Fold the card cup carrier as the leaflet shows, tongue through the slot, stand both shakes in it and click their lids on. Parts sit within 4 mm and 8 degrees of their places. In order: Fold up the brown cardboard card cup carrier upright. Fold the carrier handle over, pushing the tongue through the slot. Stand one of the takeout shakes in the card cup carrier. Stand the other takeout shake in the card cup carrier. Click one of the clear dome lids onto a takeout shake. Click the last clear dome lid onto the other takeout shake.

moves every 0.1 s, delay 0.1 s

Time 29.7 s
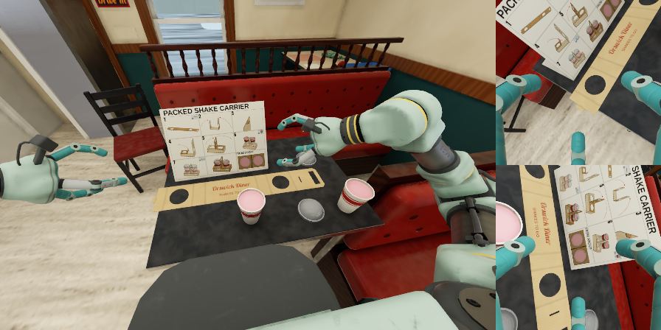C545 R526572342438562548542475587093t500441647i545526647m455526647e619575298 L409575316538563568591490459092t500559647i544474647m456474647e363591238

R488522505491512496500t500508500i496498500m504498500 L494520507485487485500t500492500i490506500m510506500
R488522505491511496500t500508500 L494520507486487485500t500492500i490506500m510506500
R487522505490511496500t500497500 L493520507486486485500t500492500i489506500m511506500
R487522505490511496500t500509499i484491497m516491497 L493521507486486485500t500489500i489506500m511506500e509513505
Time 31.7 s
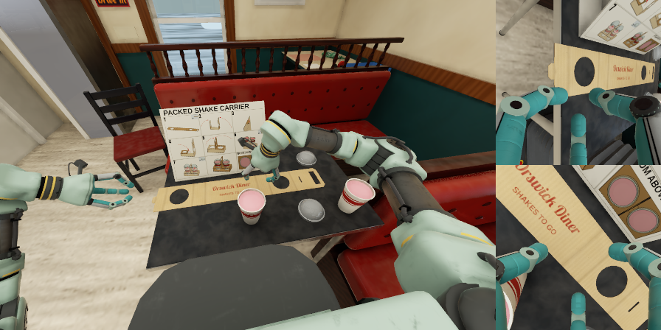C545 R506611352484595527586501550075t500454646i539523647m461523647e585569324 L397611329558569544539430559029t500522646i519489646m480489647e376608245

R488522506491512497500 L494521507486487485500
R488523506491511496500 L494520507486487486500
R488522506490511496500e472500508 L494520507485487486500
R489522506490511496500 L494520507485487485500
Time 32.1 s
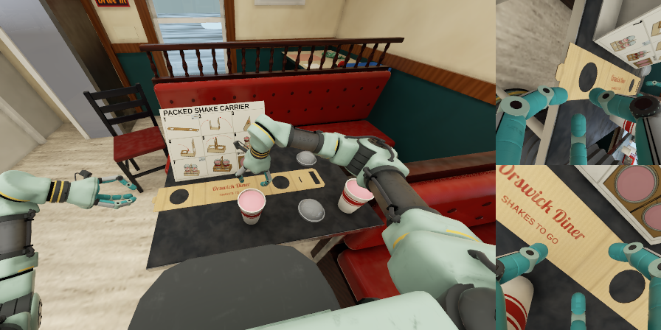C545 R502619354491598518592502539075t500454646i539523647m461523647e577571327 L395618331563565542517436575029t500522646i519489646m480489647e380611247

R489522506490511496500 L494521507485487485500e512507513
R489523506490511496500 L493521507486486485500e512506512
R489522506491511496500 L494520507486487486500e509504511
R490519505492510497500 L495517506488489488500e503499507
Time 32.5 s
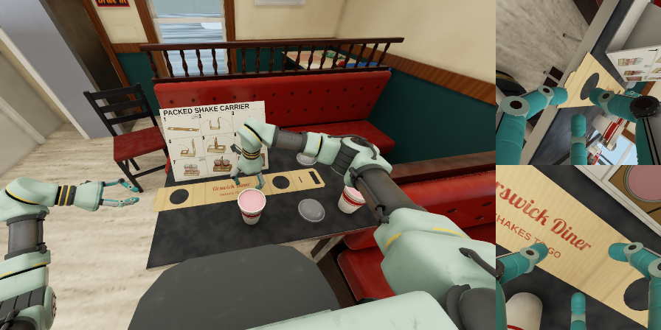C545 R498627356497600507596501527075t500454646i539523647m461523647e568572328 L393626334568561541495448585029t500522646i519489646m480489647e383613250

R493514503494508498500 L497513504490491491500e501498505
R496508502 L499507502494494494500
hold
hold
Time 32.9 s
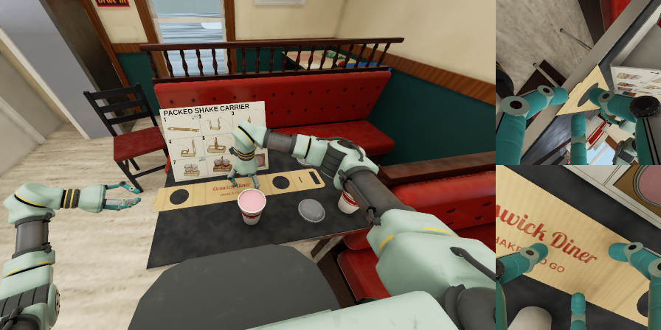C545 R496632357500600500598500518075t500454646i539523647m461523647e561574329 L392630335571558541481459589029t500522646i519489646m480489647e384613251

R501499499500500500500
hold
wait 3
R502498499 L502497499
R502497498
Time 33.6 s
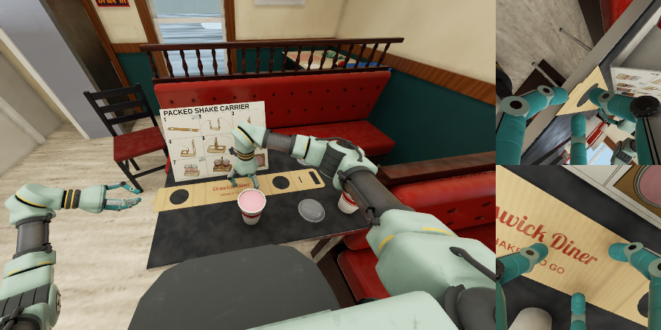C545 R496632357500600500598500518075t500454646i539523647m461523647e561574329 L392630335571557541481459589029t500522646i519489646m480489647e384613251

L502497498
hold
hold
hold
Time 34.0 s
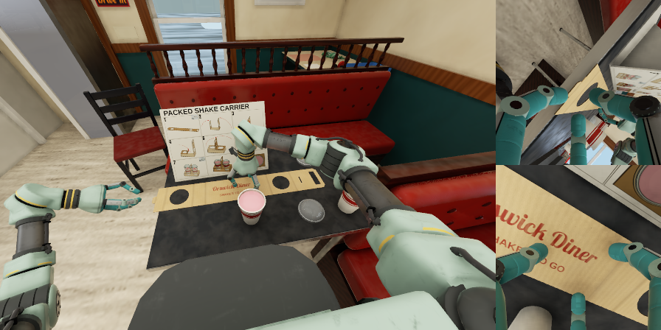C545 R496632357500600500598500518075t500454646i539523647m461523647e561574329 L392630335571557541481459589029t500522646i519489646m480489647e384613251

R502503498
R502508497
R502512496
R500512494
R492507491
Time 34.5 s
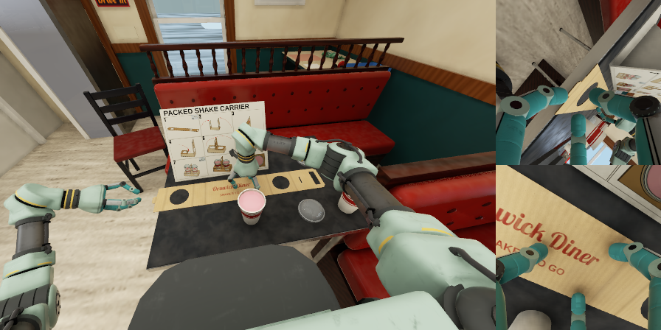C545 R496634356500600500598500518075t500454646i539523647m461523647e561575328 L392630335571557541481459589029t500522646i519489646m480489647e384613251

R485504487
R485504487
R490503491
Ri498497500m498498500
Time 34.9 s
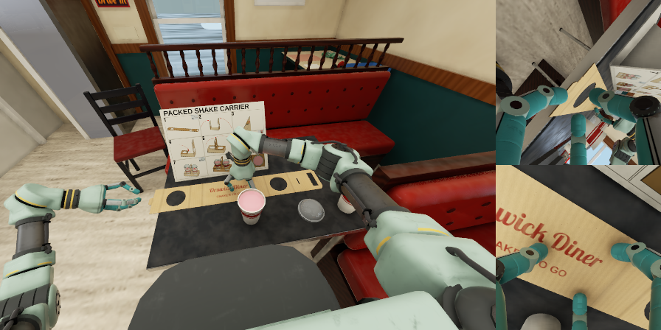C545 R492635353501600501598499518077t500454646i541525646m462525646e558577329 L392630335571557541481459589029t500522646i519489646m480489647e384613251

R499503497m498497501 L501498500
Ri498496501
Rm498497501
Ri498496501 L503504500
Rm498497501 L508514501
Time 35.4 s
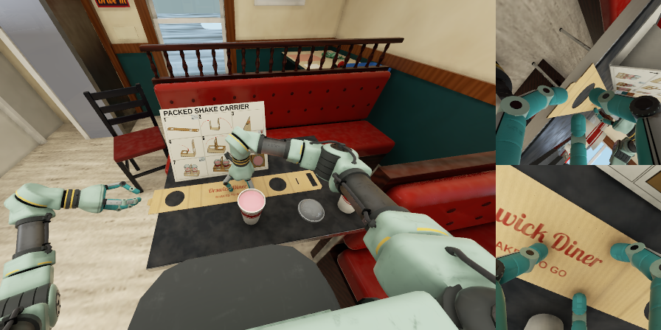C545 R492635353501600501598499518076t500454646i540524647m461524646e558576329 L392630336571557541481459589029t500522646i519489646m480489647e384613251

Ri498495500 L514519502
Rm498497500 L520517503
L523511504500500502500
Rm498496500 L523505504498500504500
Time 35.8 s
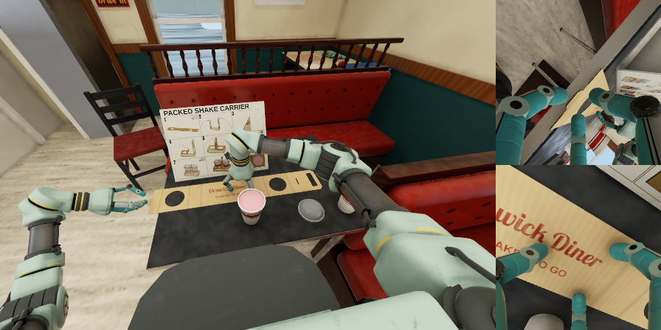C545 R492635353501600501598499518075t500454646i540523647m461523647e558576329 L396635337571557541481459589029t500522646i519489646m480489647e386616251

Ri498496500 L519501503496500508500
Rm498497501 L514498503492500513500e494493505
L511497503490500518500e484483506
L508497503488500521500e477475508
